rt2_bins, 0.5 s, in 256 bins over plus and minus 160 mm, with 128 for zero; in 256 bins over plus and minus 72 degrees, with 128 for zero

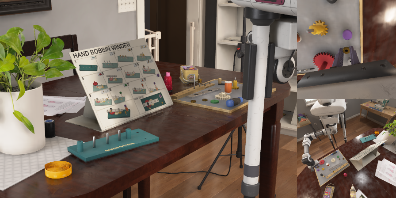R 718 -239 18, 0 0 -100, 57 -82 0, 21. Base. Camera -1139 999 583, 90 -35 -27, -37 -93 -1

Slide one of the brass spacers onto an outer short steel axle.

0 120 142 178 128 128 132 255 128 128 128
